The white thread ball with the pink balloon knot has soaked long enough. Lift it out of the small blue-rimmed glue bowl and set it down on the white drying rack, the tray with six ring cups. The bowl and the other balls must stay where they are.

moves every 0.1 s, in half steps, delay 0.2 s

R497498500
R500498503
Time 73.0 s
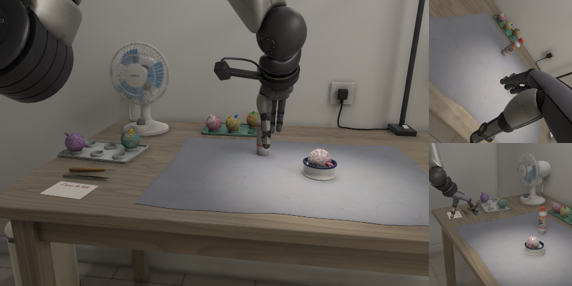C517 R525545405500600500514500599080t513490603i518589604m503590605r489590602e473449384

R512502513501500496500
R529506533502500489500
R551514560503502481500
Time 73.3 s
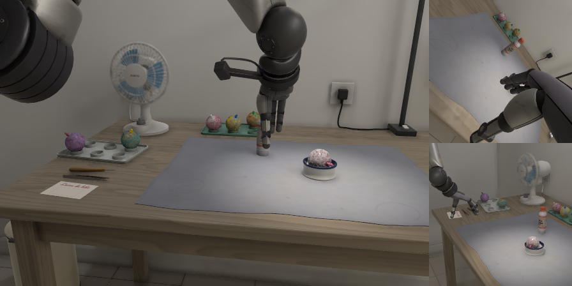C517 R525545405500600500514500599080t513490603i518589604m503590605r489590602e473449384

R570518587505506473500
R584522614509510468500e539544531
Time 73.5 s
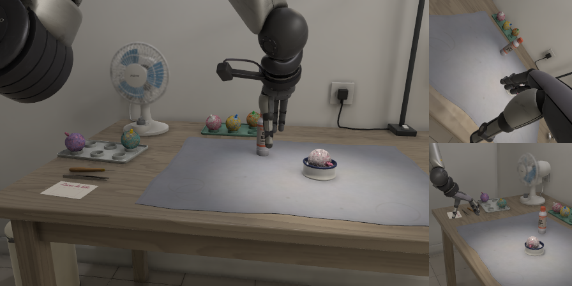C517 R527546407502600500514499599080t513490603i518589604m503590605r489590602e474450384

R591526637513514466500e546554532
R593528652518522470500e553564533
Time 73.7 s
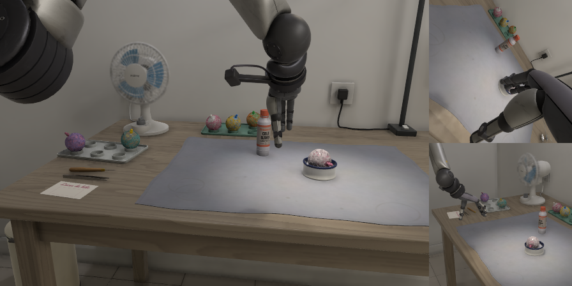C517 R533547414509600501515497599080t513490603i518589604m503590605r489590602e476452387

R591528658521530476500e555576534
R585526653524540484500e556582530
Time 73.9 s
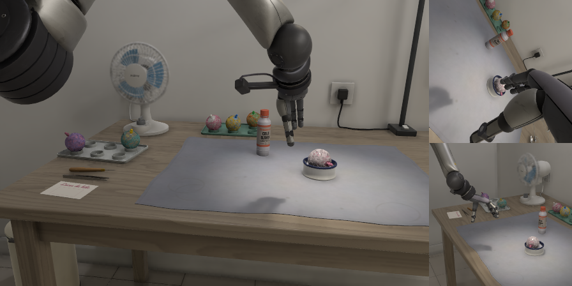C517 R542550425519598504518493598080t513490603i518589604m503590605r489590602e480456390

R575526639526548494500e553588524
R567526616527554505500e552590519
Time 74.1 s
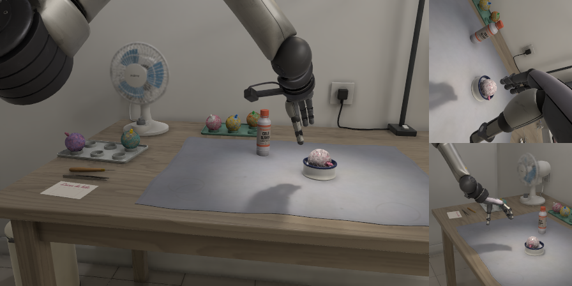C517 R548552435525597506523488597080t513490603i518589604m503590605r489590602e484462393

R559524591527558518500e548590512
R554524565526558528500
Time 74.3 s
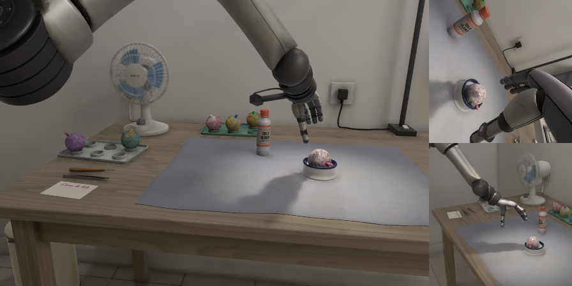C517 R556554448530595510533480592080t513490603i518589604m503590605r489590602e489470395

R548520542525556538500
R541516522526550541500e536574494
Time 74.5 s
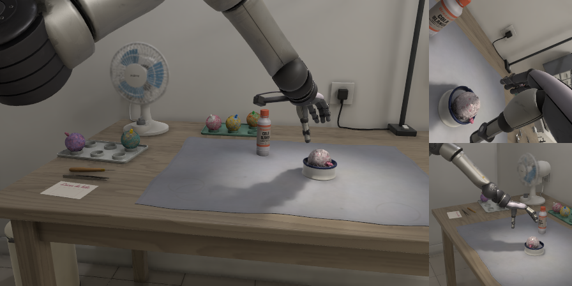C517 R563557460529595513552473581080t513490603i518589604m503590605r489590602e493477396

R536508507523544541500e529562491
R528502501521534537500e523552491
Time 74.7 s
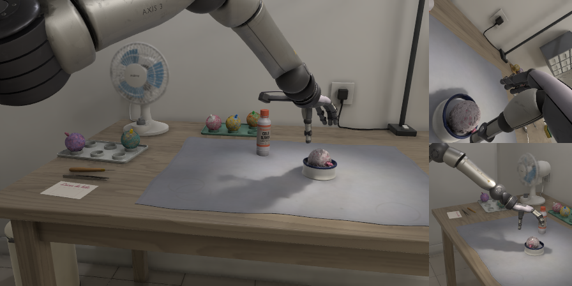C517 R567559465522596515567474570080t513490603i518589604m503590605r489590602e497484396

R521498497518526531500e517540486
R515496495514518523500e515530489
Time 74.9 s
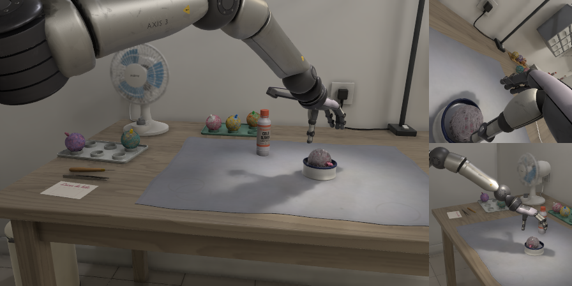C517 R570561466512597520579479557080t513490603i518589604m503590605r489590602e499490395

R510496495510510516500e508522494
Re505514497
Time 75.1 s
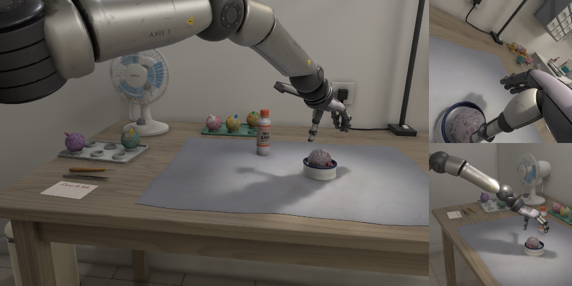C517 R572561466504597524586484549080t513490603i518589604m503590605r489590602e501494394

hold
hold
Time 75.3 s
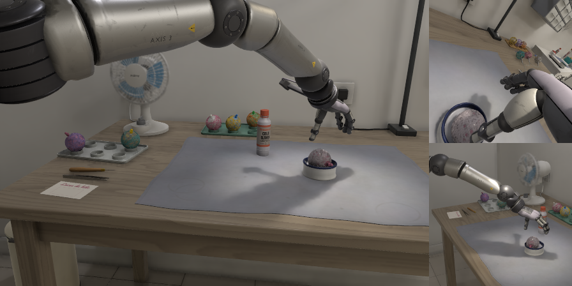C517 R573561466500596527588487545080t513490603i518589604m503590605r489590602e502496394

hold
hold
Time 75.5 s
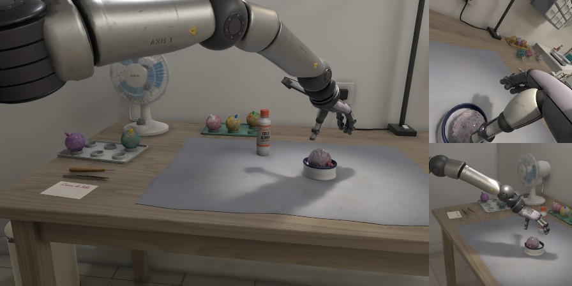C517 R573561466498596528589488545080t513490603i518589604m503590605r489590602e502496393

hold
R497496497
R495494496
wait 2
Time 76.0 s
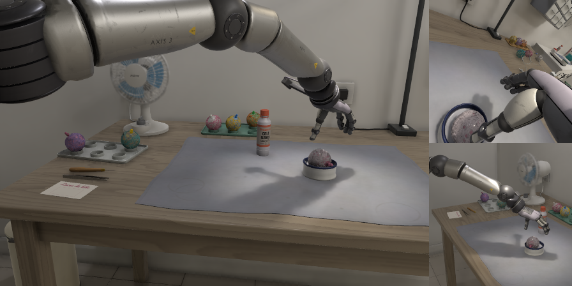C517 R573561466498596528589488545080t513490603i518589604m503590605r489590602e502496393

hold
R496500499t500501500i500499500m500499500r500499500
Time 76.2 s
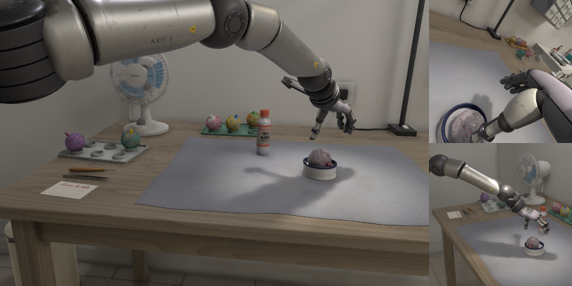C517 R573560465498596528589488545080t513490603i518589604m503590605r489590602e502495393

R489510498498500499500t500505501i500495501m500495500r500495500
R483522496496502499500i500493501
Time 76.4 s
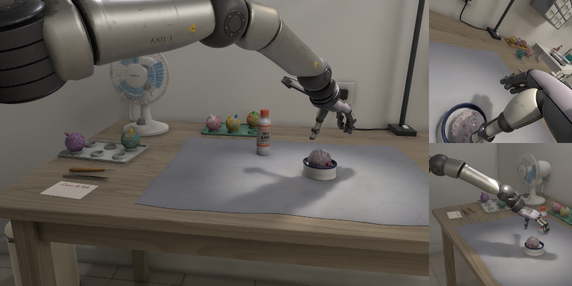C517 R573560465498596528589488545080t513490603i518589604m503590605r489590602e502495393

R478540495490502502500t500505501m500495500r500495500
R478556495489502504500t500504501i500499500m500499500r500497500
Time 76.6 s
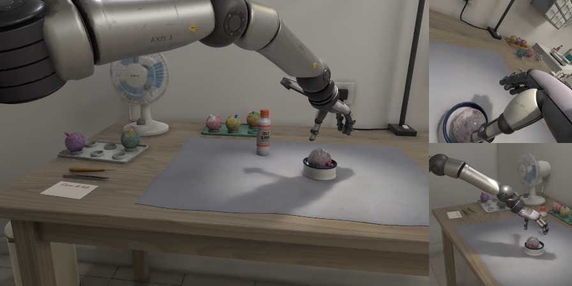C517 R573561465499596528589488545080t513492604i518587605m503588605r490588602e502495393

R483560496489500504500t500510501i500496500m500498500
R490554496t500502500i500499500m500499500r500499500
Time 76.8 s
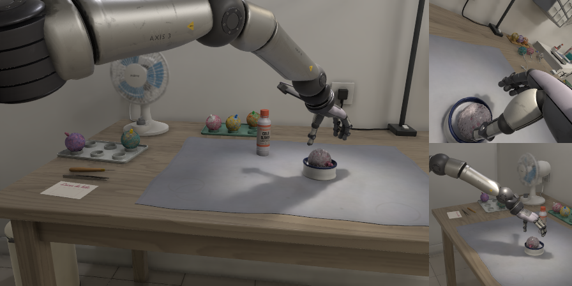C517 R570565465498597525589490545075t513495604i518582605m503584605r490584602e501495394

R494542498497500500500t500506501i500496501m500497500
R497530497t500496499i500502500m500499500
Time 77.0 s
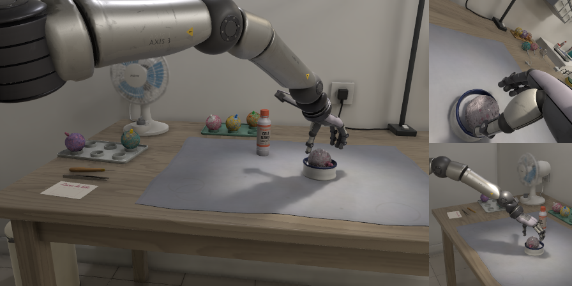C517 R569569464497597523589492545071t513499605i518581605m503584605r490583602e501498396

R498516499m500499500
hold
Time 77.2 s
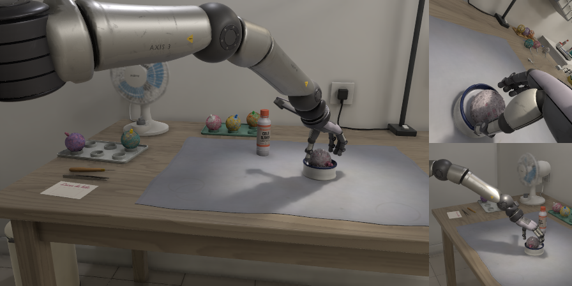C517 R569574464497598521589493545066t513501605i518579606m503582605r490583602e500501397

hold
hold
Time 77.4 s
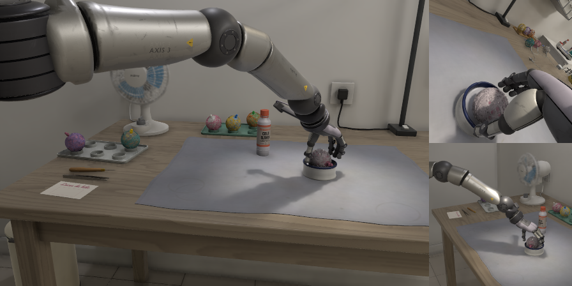C517 R569576464497598521589493545070t513499605i518581606m503582605r490583602e500503397

hold
Rt500506500i500496500m500495500r500495500
hold
Rt500506500i500496500m500495500r500495500
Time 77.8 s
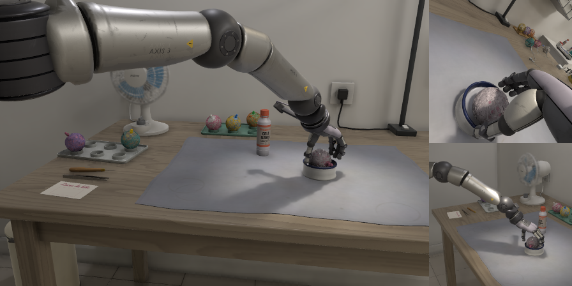C517 R569576464497598521589493545072t513497604i518581606m503582605r490583602e500503397

Rt500506500i500496500m500495500r500495500
Rt500506500i500496500m500495500r500495500
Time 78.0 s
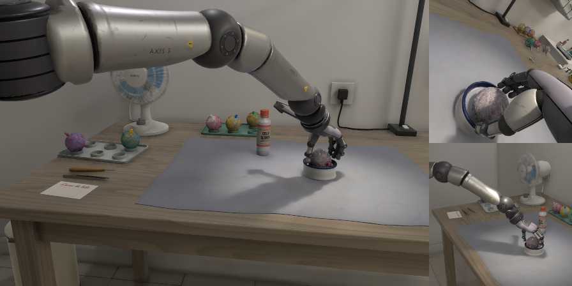C517 R569576464497598521589493545063t513502604i518578606m503578605r490578602e500503397

Rt500505500i500496500m500495500r500495500
Rt500505500i500496500m500495500r500495500
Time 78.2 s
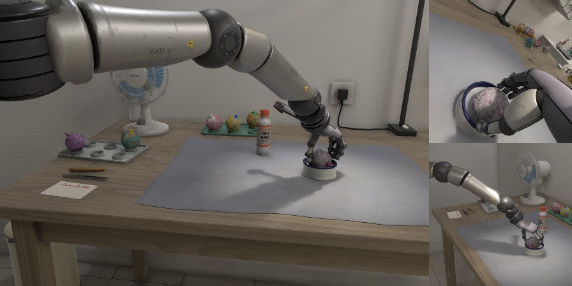C517 R569576464497598521589493545057t513506604i518575606m503575605r490575602e500503397

Rt499500500i500496500m500499500r500495500
Rt500501500i500501500r500496500
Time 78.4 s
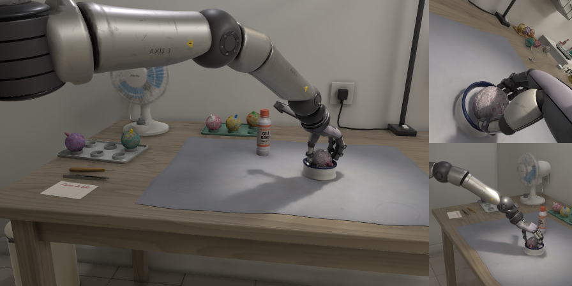C517 R569576464497598521589493545052t513508604i518573605m503572605r490572602e500503397

Rt500506500i500499500m500499500
Rt501509500i500498500m500498500
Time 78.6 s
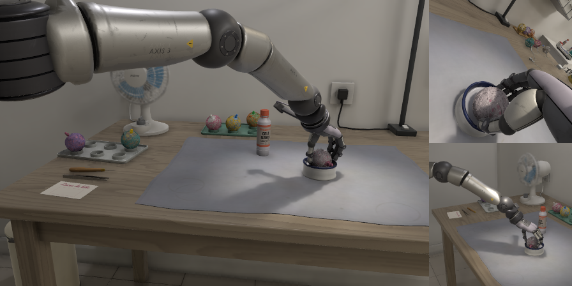C517 R569576464497598521589493545052t512507604i518572605m503572605r490569602e500503397

Ri500496500
R498494499i500495500m500496500r500499500
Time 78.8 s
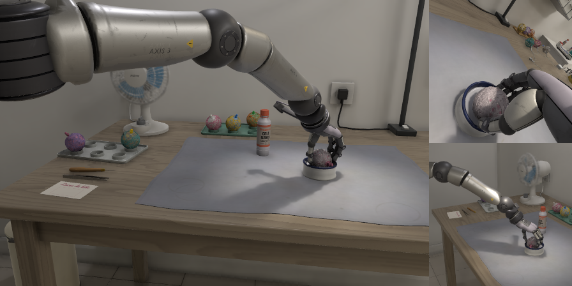C517 R569576464497598521589493545051t513509604i518573605m503572605r490568602e500503397

R498484499
R497468497r500499500
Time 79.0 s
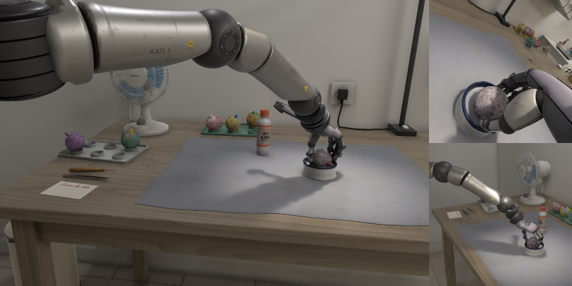C517 R569576464497598521589493545050t513510605i518573605m503572605r490568602e500503397

R497450497r500499500
R496434499
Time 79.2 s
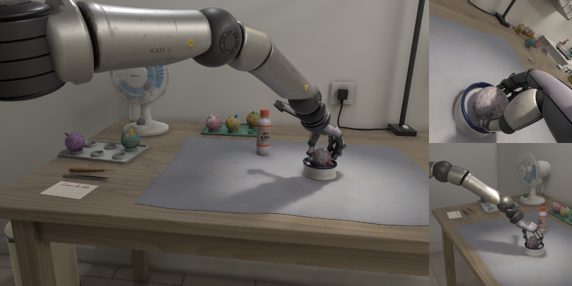C517 R569575464497598521589493545049t513510605i518572606m503571606r490567602e500503397

R497422500t500507499i500496500m500497499r500499500
R498424499
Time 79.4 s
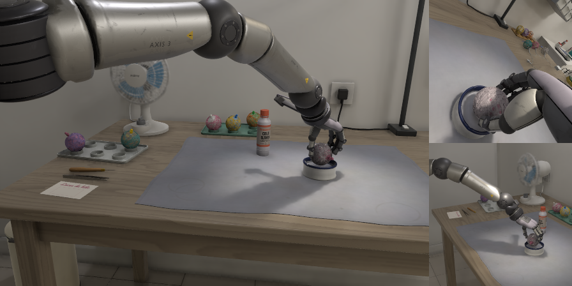C517 R569571464497598522589493545048t513510605i518571606m503571606r490566602e500500397

R498436499
R497458497
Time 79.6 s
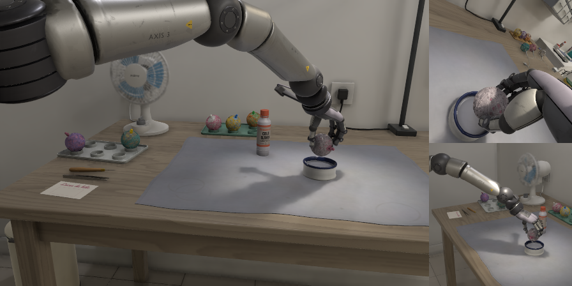C517 R569564464497598522589493545047t513511604i518571606m503570605r490566602e500495396

R497476497t500507500i500495500m500496500r500499500
hold
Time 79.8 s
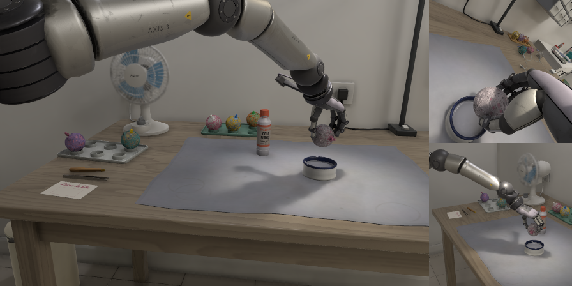C517 R569559464497598522589493545046t513511604i518571606m503570605r490566602e500491395

hold
hold
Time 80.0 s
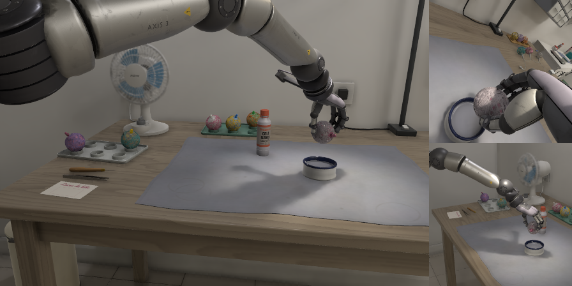C517 R569557464497598522589493545046t513511604i518570606m503570605r490565602e500489395

R497498500
Rt500505499i500498499r500499500e508506491
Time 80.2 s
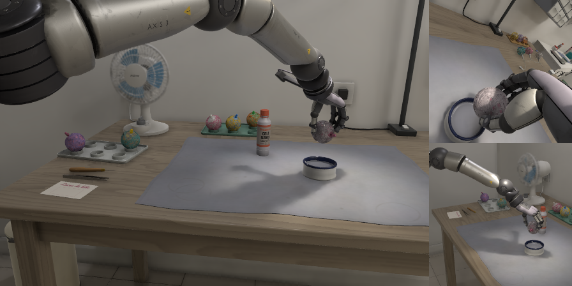C517 R569557464497598521589493545045t513512605i518569606m503569605r490565602e500489395

Rt500504500m500498500e514508483
Rt500503500i500499500e518510479
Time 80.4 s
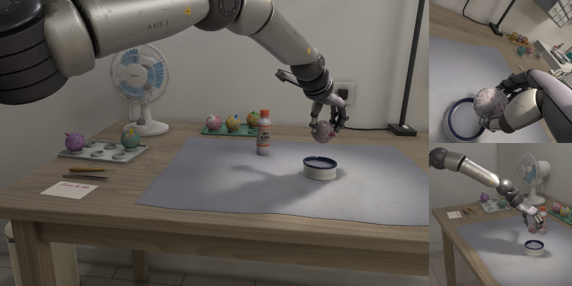C517 R569557464497598521589493545044t513512605i518569606m503569605r490565602e500489395

Re518510479
Re518512479
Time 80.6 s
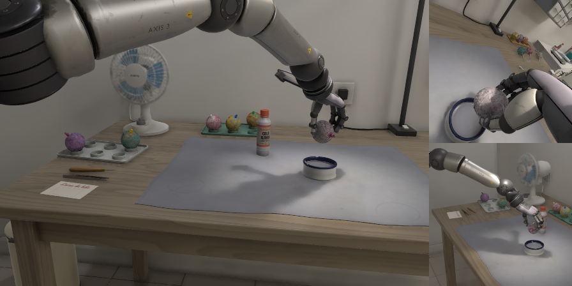C517 R569558464497598521589493545044t513512605i518569605m503569605r490564602e501490394

Rt499502500e518514479
Re520518477
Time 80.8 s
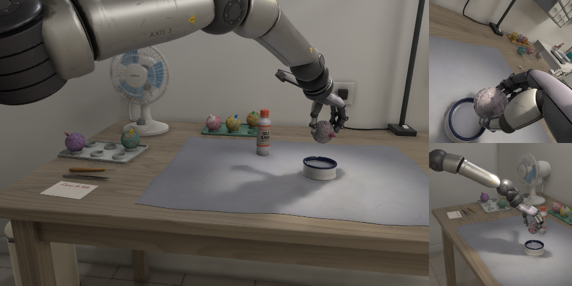C517 R569558464497598521589493545044t513512605i518569605m503569606r490564602e502490392

R486496501t500503500i500498500r500499500
R469492505
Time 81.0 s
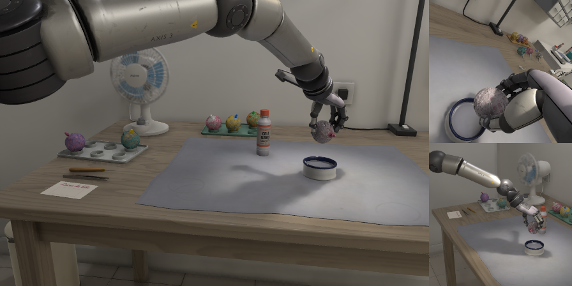C517 R569557464497598521589493545044t513512605i518569605m503569606r490564602e503491390

R440488514500498500500
R411488521500496500500e475438508
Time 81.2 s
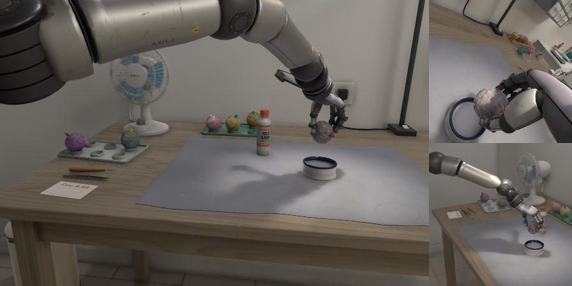C517 R569558464497598521589493545044t512512605i518569605m503568606r490564602e505492388

R388488525498492499500
R374488526497488497500
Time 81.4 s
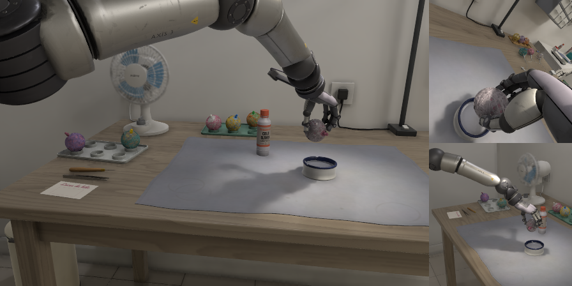C517 R563557466497598521589493545044t513512605i518569605m503568606r490563602e504489388

R367488528497484497500
R363490527494482498500
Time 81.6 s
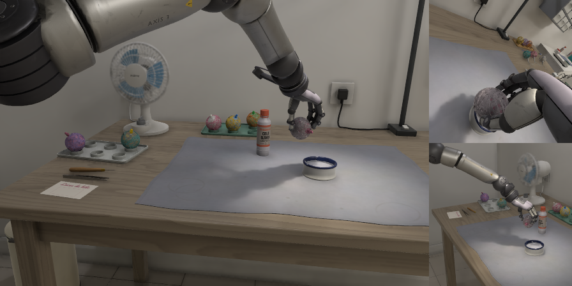C517 R553556469497598521588492548044t513512605i518569605m503568606r490563602e501482390

R363492527494478498500e422444538
R362494529494474498500
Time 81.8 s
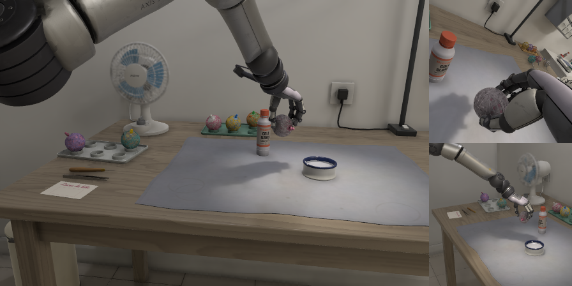C517 R545555471497598520586492551044t513512605i518569605m503568606r490563602e495475393

R363494530494472498500
R363496530493470496500
